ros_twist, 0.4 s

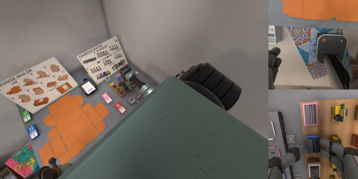R 475 -317 53, 3 0 -100, 100 0 3, 28, tips 0 -24 145, 12 21 147, -12 21 147. L 250 269 141, 0 0 -100, 0 -100 0, 126, tips 0 75 145, 12 -74 147, -12 -74 147. Base. Camera 99 -46 816, 36 -35 -86, -69 -72 0

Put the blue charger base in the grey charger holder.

right_twist: {linear: {x: -0.001, y: 0.001, z: -0.013}, angular: {x: 0.00, y: 0.00, z: 0.00}}
right_gripper: {position: 0.003}
right_thumb: {thumb_x: 0.000, thumb_y: 0.022, thumb_z: -0.007}
right_index: {index_x: 0.000, index_y: -0.013, index_z: -0.005}
right_middle: {middle_x: 0.000, middle_y: -0.011, middle_z: -0.003}
left_twist: {linear: {x: 0.000, y: 0.000, z: 0.000}, angular: {x: 0.00, y: 0.00, z: 0.00}}
left_gripper: {position: 0.126}
left_thumb: {thumb_x: 0.000, thumb_y: 0.000, thumb_z: 0.000}
left_index: {index_x: 0.000, index_y: 0.000, index_z: 0.000}
left_middle: {middle_x: 0.000, middle_y: 0.000, middle_z: 0.000}
cmd_vel: {linear: {x: 0.000, y: 0.000}, angular: {z: 0.000}}
